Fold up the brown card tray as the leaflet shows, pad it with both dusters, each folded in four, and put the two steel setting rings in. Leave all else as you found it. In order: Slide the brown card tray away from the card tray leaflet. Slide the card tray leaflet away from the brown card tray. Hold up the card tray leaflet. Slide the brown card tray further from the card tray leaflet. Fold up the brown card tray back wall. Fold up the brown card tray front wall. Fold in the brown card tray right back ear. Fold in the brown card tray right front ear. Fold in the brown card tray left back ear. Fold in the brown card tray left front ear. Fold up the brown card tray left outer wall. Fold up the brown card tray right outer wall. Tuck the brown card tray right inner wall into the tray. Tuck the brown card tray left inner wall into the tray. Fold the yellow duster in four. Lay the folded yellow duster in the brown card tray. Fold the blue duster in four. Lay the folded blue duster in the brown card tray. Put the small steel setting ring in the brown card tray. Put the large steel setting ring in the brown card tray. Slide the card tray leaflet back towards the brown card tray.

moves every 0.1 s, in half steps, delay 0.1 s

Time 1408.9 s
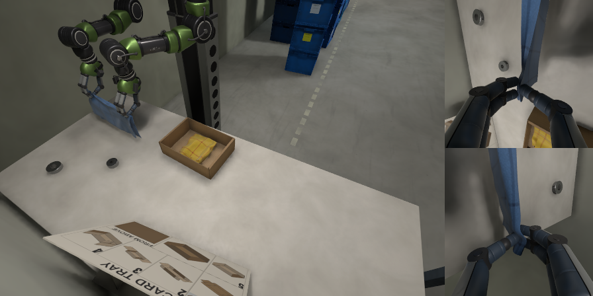C549 R349637446472587459451450428000t500493643i512507645m488507645e387578538 L400637411472587459549550572000t500509643i512492645m488492645e475578476

R509534516 L512536517
R513538521 L515536520
R517538526 L518538524
R523540533 L522540531
R527542538 L527542538
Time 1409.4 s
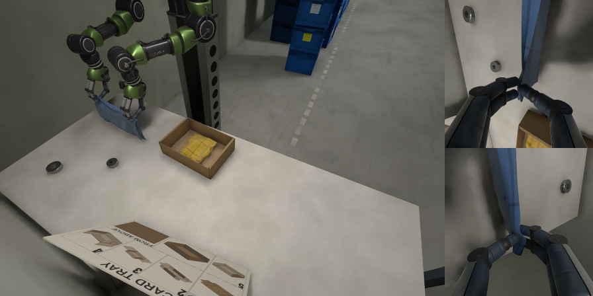C549 R352645450472587459451450428000t500493643i512507645m488507645e388578542 L403645415472587459549550572000t500509643i512492645m488492645e479578478

R527542540 L527542540
R528542542 L530542541
R528542542 L530542541
R528542542 L530542541
R528542542 L527540540
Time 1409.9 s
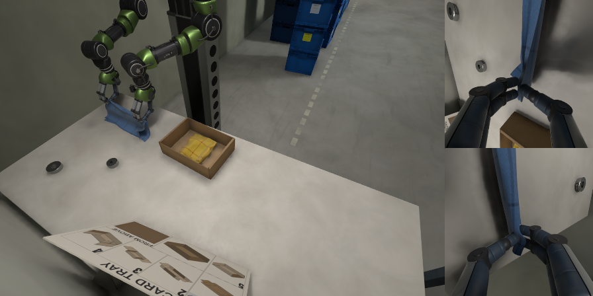C549 R357653458472587459451450429000t500493643i512507645m488507645e390577549 L408654423472587459549550572000t500509643i512492645m488492645e484578482

R527540540 L529540539
R527536538 L527536538
R526532536 L526532536
R522526531 L522528531
R519524527 L519524527
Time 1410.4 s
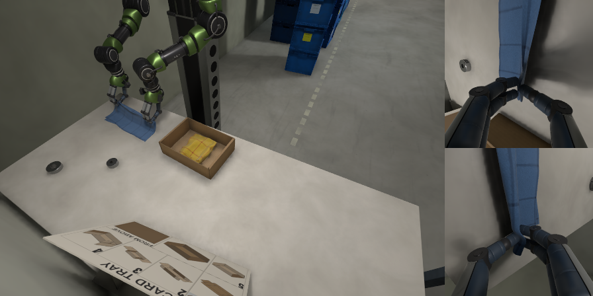C549 R363663467472587459451450428000t500493643i512507645m488507645e391576556 L414663432472587459549550571000t500509643i512492645m488492645e491577485

R516520524 L519522526
R516520524 L515518522
R515516522 L515516522
R515514520 L514514519
R512512517 L514512517
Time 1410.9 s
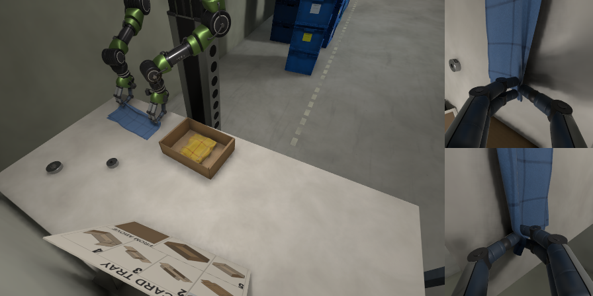C549 R366667472472587459451450428000t500493643i512507645m488507645e392576559 L417667437472587459549550571000t500509643i512492645m488492645e493576486

R509508514 L511508513
R505504509 L507504508
L504502505
hold
hold
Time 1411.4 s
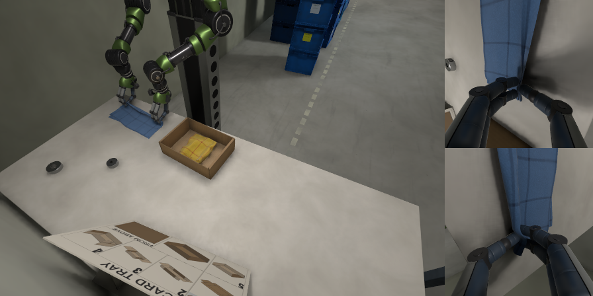C549 R368669474472587459451450428000t500493643i512507645m488507645e392575561 L419669439472587459549550572000t500509643i512492645m488492645e495576487

R501500502
hold
hold
hold
L502500499
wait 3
L500498500
R501498502t500506498i500494498 L503498501t500493498
R503498503t500502500i500498499m500498499 L503496503t500494498i500505498
R504496507502500499500t500494502i500506501m500506501 L506496506t500495498m500504499
R505496509t500491502i500508501m500508501 L507496508502500499500t500499500i500501499m500500499
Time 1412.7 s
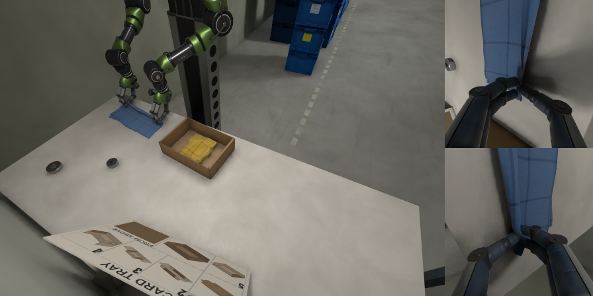C549 R368669474472587459451450428000t500493643i512507645m488507645e392575561 L419669439472587459549550572000t500509643i512491645m488492645e495576487

R507494510t500488502i500511501m500511501 L507496510t500508502i500493501m500492501
R507494510502500499500 L507494510t500510502i500490501m500490501
R511494513t500494500i500506500m500506500 L509492514502500499500t500511502i500490501m500490502
R512492517503500497500t500497500i500503500 L511492515
R515492520t500497500i500503500m500503500 L513492521503500497500t500505500i500495500m500495500
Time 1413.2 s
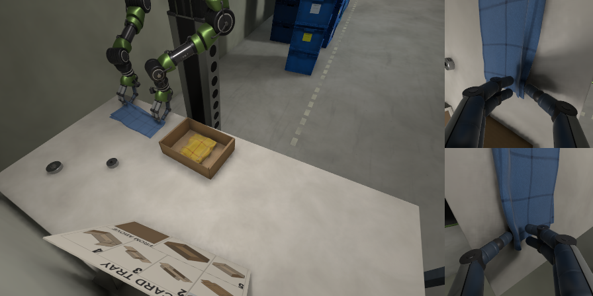C549 R370667477472588460451452428023t500480645i512519646m488519646e392575564 L421667442472587460549549572022t500520645i512482646m488482647e498575488

R516492524503500497500 L516492524t500503500m500497500
R516492524t500496500i500504500m500504500 L516492524503500497500t500504500i500496500m500496500
R515490520504500499500t500497500i500503500m500503500 L515490522504500499500
R512486517t500496500i500504500m500504500 L512486517504500499500t500503500i500496500m500496500
R510478512503500497500 L510478512504500499500t500502500
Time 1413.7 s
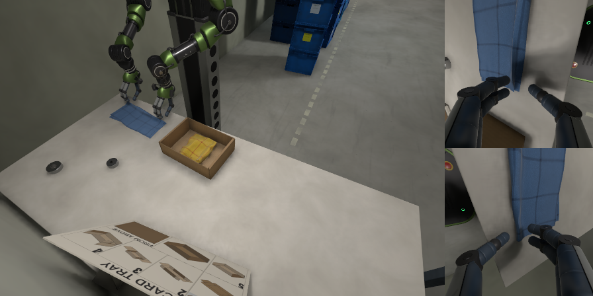C549 R373665482474589463450454426032t500475645i512524646m488524646e392574568 L424665447474589462550546573032t500525645i512476646m488477647e502574489

R506468506t500497500i500503500m500503500 L506468506503500497500t500503500i500497500m500497500
R504458505503500497500 L503458503
R503454503t500497500i500503500m500503500 L501454504503500497500t500503500i500497500m500496500
R501456502503500497500 L501456504m500497500
R500462500503506495500t500498500i500502500m500503500 L501464502506494498500t500502500i500497500
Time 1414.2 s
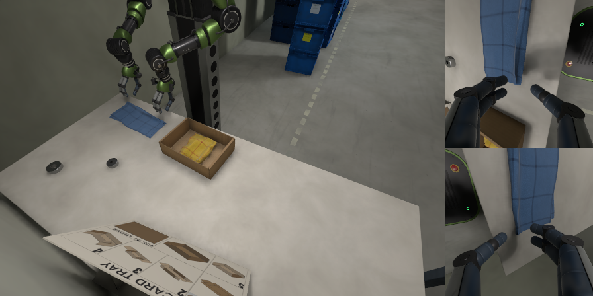C549 R374657483476590464449457426040t500471646i512528646m488528647e392573571 L425657448475590464551543574040t500529646i512472646m488472647e504573490

R498472494501520491500 L500472500509480503500m500499500
R494480489500532487500i500501500m500501500 L497480499513468507500i500499500
R490484482499538484500 L495484497513462508500
R488486475498540482500t500499500i500501500m500501500 L493486498513460508500t500501500i500499500m500499500
R484486469498540482500i500501500 L491486497514460510500
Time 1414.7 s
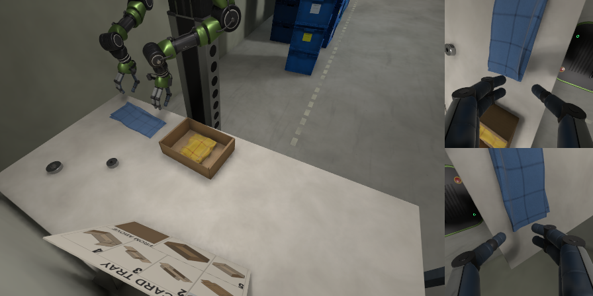C549 R373652480477593470431463438042t500470646i512529647m488529647e394574567 L425652448479592467532538587043t500530646i512471646m488471647e503573492

R482488464499540484500t500499500i500502500 L491488497514460510500t500502500m500498500
R479488460499540484500t500499500i500501500 L489488497514460510500t500501500m500499500
R480490458499540484500 L487490498514460510500
R480492458498540482500 L487492498514460510500
R480494458498540482500t500499500i500501500m500501500 L487494498516460510500t500501500i500499500m500499500
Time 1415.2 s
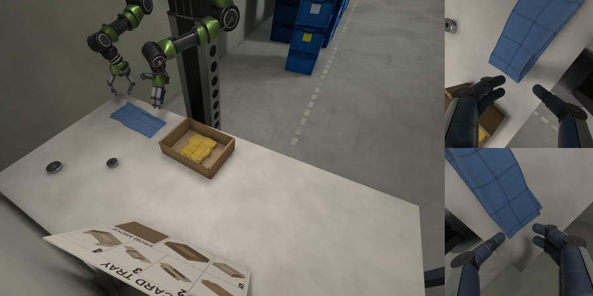C549 R369650472481595476411473463045t500469646i512530647m488530647e394576558 L422650447481594471501530595045t500531646i512470647m488470647e502573494

R483494459499540484500 L487496500516460510500
R486496462501540485500 L487496500513460508500
R489498464504542486500 L487498500513460507500
R491500465508542485500t500499500i500501500m500501500 L488500502513460507500
R493500464508544487500 L488500502512460505500
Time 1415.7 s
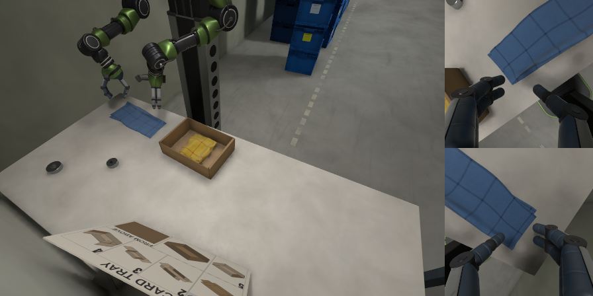C549 R366650463486598483401485492046t500468646i512531647m488531647e391577549 L419650447484596476470519594046t500532646i512469646m488469647e500574494

R495502464510542486500 L488500502512458505500
R497504463511542488500 L486502502512458505500
R499504463510542486500 L486502502512458505500
R501504462510544486500 L484504503512460505500
R501506462510544486500i500501500m500501500 L484504503510460505500
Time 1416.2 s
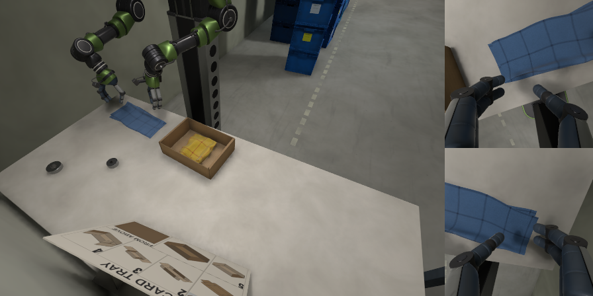C549 R365651456492599494402493521047t500467646i512532647m488531647e388578541 L416650447488597480444510582046t500532646i512469646m488469647e500574494

R502508461511542488500 L482504504510458505500
R502510460511542488500 L483506505510458505500
R504510461510542486500 L483508505513458507500
R504510467509536489500 L485508505510466505500
R504506480504522492500 L490504503508478504500
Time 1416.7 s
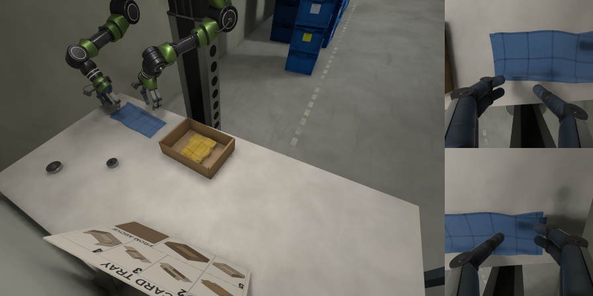C549 R366653447502600505415499553048t500467646i512532647m488532647e383577530 L412652448490598485420501559046t500532646i512469646m488469647e500574493

R502502493501510497500
hold
R501498504
hold
R510502497t500499500 L497500505496500501500
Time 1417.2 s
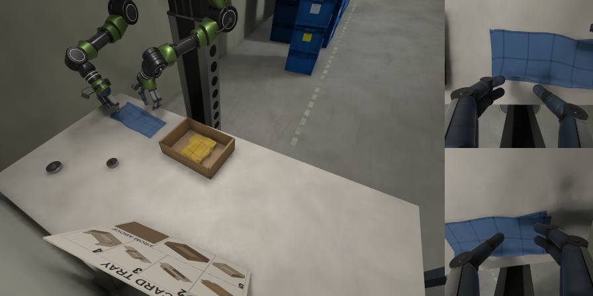C549 R366653446504600506418500557048t500467646i512532647m488532647e383577529 L412652448490599486417499556046t500532646i512469646m488469647e500574493

R526510490502500499500 L492504513492500501500
R541516483504500499500t500499500i500501500m500501500 L487506519490500501500
R548520481t500499500 L484508524488500502500
R546520481504498499500 L484508524489500504500
R545522482503500497500 L484508524487500504500
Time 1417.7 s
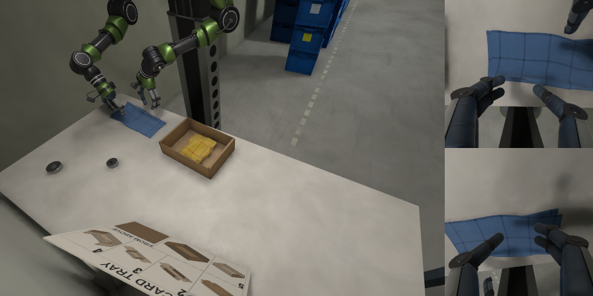C549 R374657442504600508417499556050t500466645i512533646m488533647e383577526 L409654451489597479417503556046t500532646i512469646m488469647e503574490

R539522485503500497500t500499500i500501500m500501500 L484508522489500504500
R534522487503500497500 L485508519489498504500
R526522490504500499500t500499500m500501500 L485508517489498504500
R519522494504500499500 L486508517487500504500
R514522498504500499500 L488508514489500504500
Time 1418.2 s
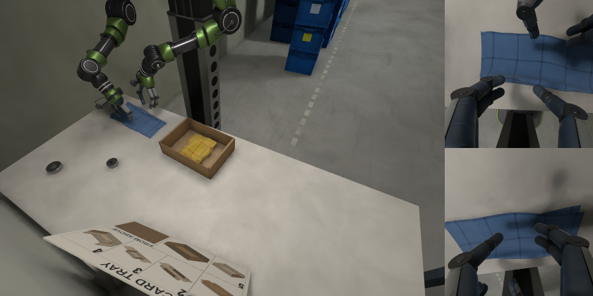C549 R381662439506599512417498556051t500465645i512534646m488534646e383576521 L405655454487595470416506555046t500532646i512469646m488469647e505574486

R509520501 L490506514
R505522503 L488506510t500501500i500499500m500499500
R503522503 L488506510
R503524503 L490506507
R503522503 L492506507
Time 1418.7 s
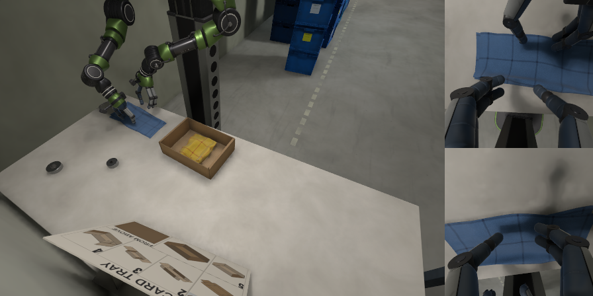C549 R382667439506599513417498556052t500465645i512534646m488534646e382575518 L403657456486593467416507554048t500533645i512469646m488468647e504574484

R503522501 L491506505i500499500m500499500
R501522502 L491506505
R501520502 L493506504
L494506502
L494506502
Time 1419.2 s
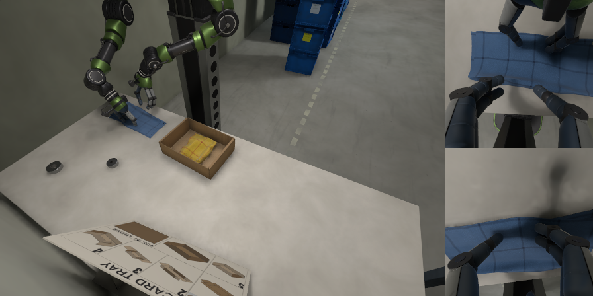C549 R382671439506599512417498556051t500465645i512534646m488534646e382574516 L401659457486593467416507554048t500533645i512468646m488468647e502575483

hold
hold
hold
R503508503t500501500i500499501m500499500
Rt500505499i500497500m500496499
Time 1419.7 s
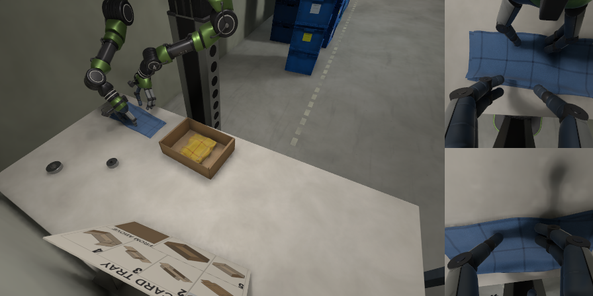C549 R382671439506599512417498556051t500466645i512534646m488534646e382574516 L400659457486593467416507554049t500533645i512468646m488468647e501575483

R504508501t500510499i500493500m500492499
R504508501t500513497i500489499m500490498
R506508500t500512498i500489499m500491499
R506508500t500510498i500489499m500492499
R506506500t500507499i500491500m500493499
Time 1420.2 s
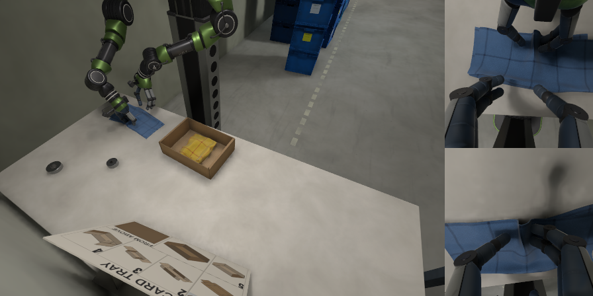C549 R383671439505599513417497556025t500481642i512524644m488522645e382574516 L400659457486594467416507554049t500533645i512468646m488468647e501575483

R506504500t500506499i500492500m500494499
R506504500t500504500m500495500
R506504500t500503500i500496501m500496500
R506504500t500501501
R506504500t500501500i500498501m500498500
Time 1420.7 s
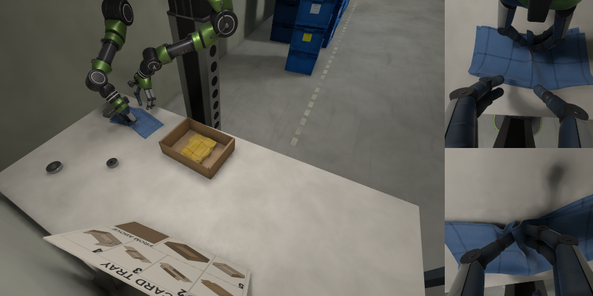C549 R384671438506599513417498556012t500487642i512515643m488515644e382574515 L400659457486594467416507554049t500533645i512468646m488468647e501575483

R506504500t500501501i500499502
R507504502t500502500i500498501m500498500
R507504502t500505498i500496500m500495499
R507504502t500506498i500495500m500495499
R508504499m500495499
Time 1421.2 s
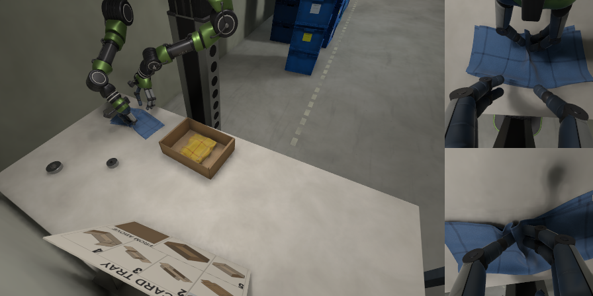C549 R385671437506599512417498556006t500490642i512512643m488512644e382574514 L400659457486594467416507554049t500533645i512468646m488468647e501575483

Rt500504499i500497500
R506504500t500504499i500496500m500496499
R507504502
R506504500t500504499
R506504500m500496499
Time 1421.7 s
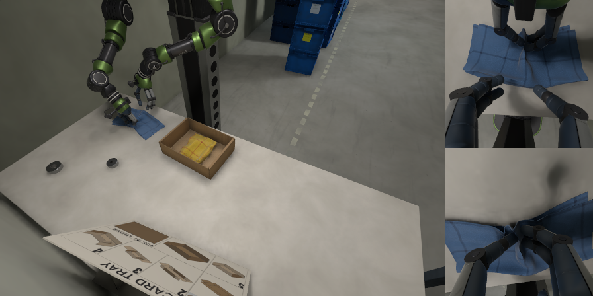C549 R386671437506599512417498556002t500491642i512510643m488509644e382574514 L400659457486594467416507554049t500533645i512468646m488468647e501575483

R506504500t500505498i500496500
R506504500
hold
Rm500496499
hold
R503504503
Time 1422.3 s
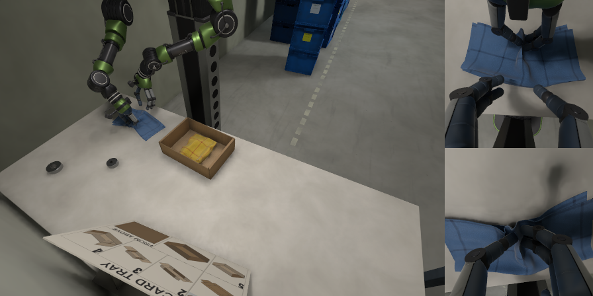C549 R387671436506599512417498556001t500491642i512510644m488509644e383574513 L400659457486594467416507554049t500533645i512468646m488468647e501575483

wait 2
R501502504501500497500i500496500 L497508497498500501500t500501500
R501500504501500496500 L496516493
R501498504t500506498 L493524492496500501500
R501496504503500495500i500496499m500496499 L494524494t500501500i500499500m500499500
L494524494496500501500
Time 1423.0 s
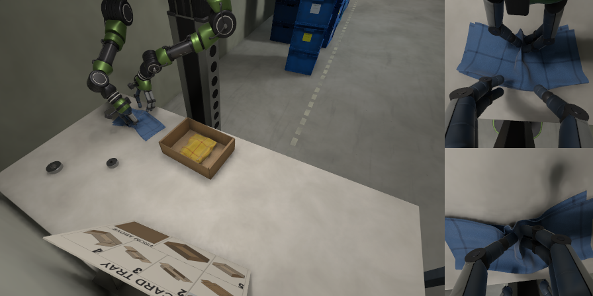C549 R387671436508599513417499556001t500491642i512510644m488509644e382574513 L399663455486593466416507554049t500534645i512468646m488468647e499575482

R499496503503500495500i500495499m500495499 L494522495496500501500
Rt500506498 L496522495
Rm500495498 L497522497
Rt500507498i500495499m500494498 L497522497
Rt500507497 L497522499
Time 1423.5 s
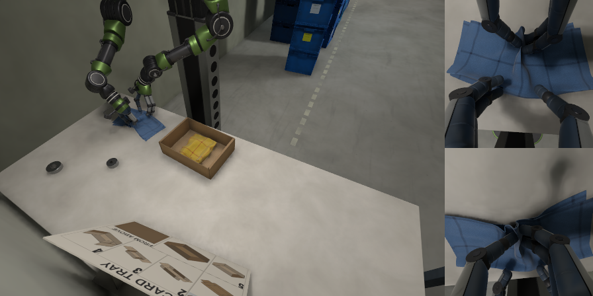C549 R387670436510599514417500556000t500492643i512509645m488509645e382573512 L398668454486592464416508554050t500534645i512467646m488467647e496576482

Rt500508497i500494498 L497520499
Rm500493498 L498518501
L500512500
hold
hold
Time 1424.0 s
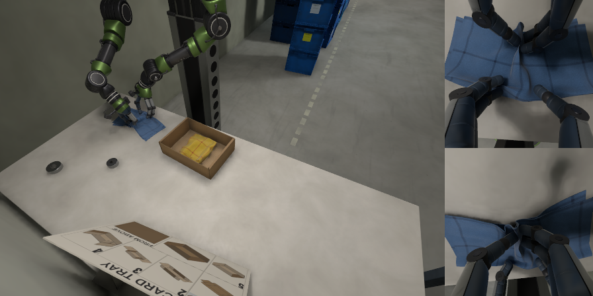C549 R387670436510599514417500556000t500492643i512509645m488508645e382573512 L397670454485592465416507554050t500533645i512467646m488467647e494576482

L503506501
Lt500502501
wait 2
Lt500498500i500502500m500502500
Lt500493499i500506499m500506499
Lt500488497i500509498m500510498
Lt500488498i500509499
Rt500509496i500494498 Lt500494499i500505500m500507500
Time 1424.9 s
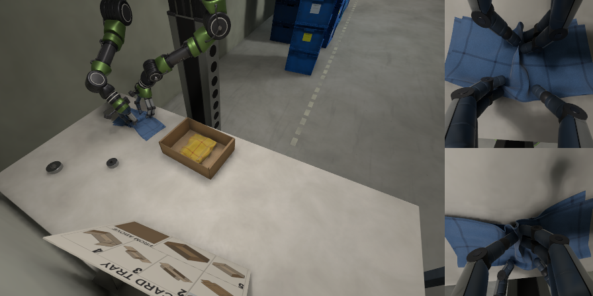C549 R387670436510598514417500556000t500492643i512509645m488508645e382573512 L398671454485592464416508554036t500525644i512474645m488471645e494576481

Lt500499501m500504501
hold
Lt500501501
Lt500502501i500499501m500502501
Lt500504501i500497501m500500501
Lt500507501i500495501m500498501
Lt500508501i500495500m500497501
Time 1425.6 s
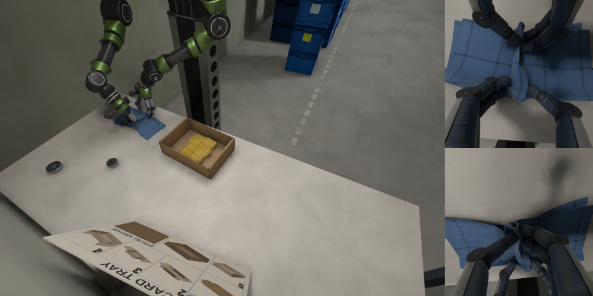C549 R387670436510599514417500556000t500492643i512509645m488508645e382573512 L398671454486592464416508554032t500523644i512475646m488474646e494576481

Lt500508501i500496500m500497501
Lt500507501m500496501
Lt500504501i500501500m500499501
L503506501t500499501i500502500m500501501
Lt500494499i500506499m500504500
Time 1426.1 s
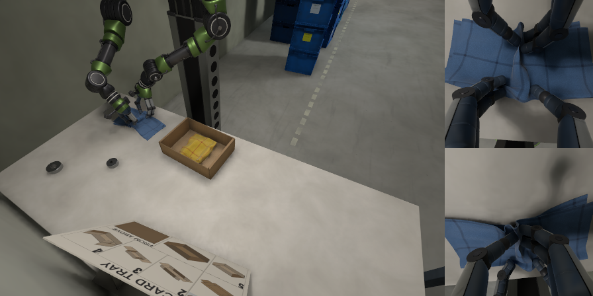C549 R387670436510599514417500556000t500492643i512509645m488508645e382573512 L397671454485592464416508554039t500528645i512472646m488473646e494576481

Lt500489497i500508498m500508498
Lt500488497i500509498m500510498
Lt500491498i500507499m500510499
Lt500496500i500504500m500506500
Li500503500
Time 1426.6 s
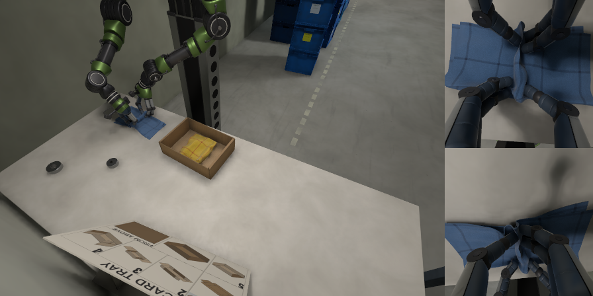C549 R387670436510598514417500556000t500492643i512509645m488508645e382573512 L398671453486592464416508554017t500515642i512482645m488481644e494576481

Lt500501501i500501500m500502501
Lt500500501
L503504501t500501501i500499501
Lt500497499i500502500m500505500
Lt500493497i500506499m500508499
Lt500492497
L503504503m500507499
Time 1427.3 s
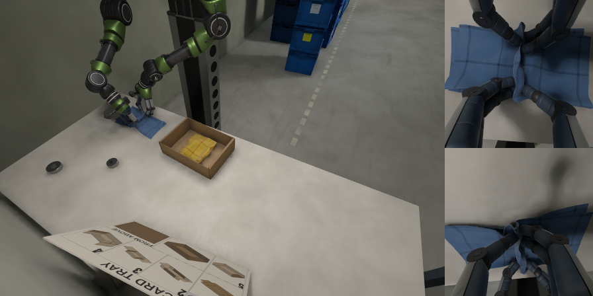C549 R387670436510598514417500556000t500492643i512509645m488508645e382573512 L398671453486592464416508554008t500510641i512487644m488485644e494576481

Lt500496499i500504499m500506499
Lt500497500m500505500
Li500503499
Lt500497500i500503500m500504500
Lt500496499
L503504501i500504500m500505500
Lt500496499i500504499
Lm500506499
Lt500495498i500504498
Lt500494498
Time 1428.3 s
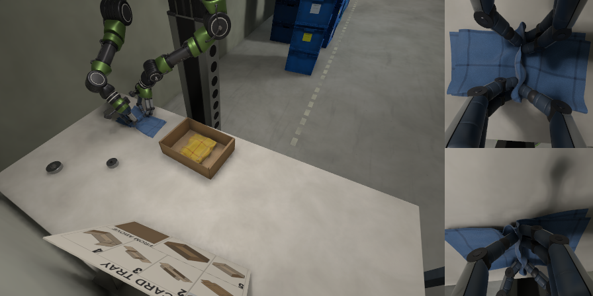C549 R387670436510598514417500556000t500492643i512509645m488508645e382573512 L398671453486592464416508554000t500507642i512491644m488490644e494576482

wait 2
R501488502 L501492504501500502500i500505499
R501476502 L503478503m500506499
R501464502498500501500 L503466503501502504500
R501460502 L503458503503502503500t500497499i500503499m500503499
R501458504499500503500 L503454503t500500501i500501500m500501501
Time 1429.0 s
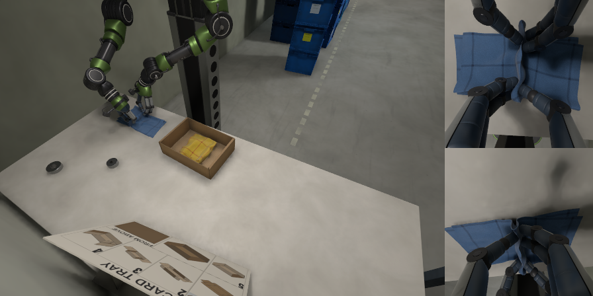C549 R387666436510599514417500556000t500492643i512508645m488508645e382574516 L398666453484592465417506555000t500508643i512491645m488491645e497576483

R503456503 L503454501503500501500m500501500
R503454503 L503452501503500501500t500499500
R501454502 L502450499t500498499m500502499
R500450500498500501500 L503448501501502502500
R501450502 L503448501501502502500
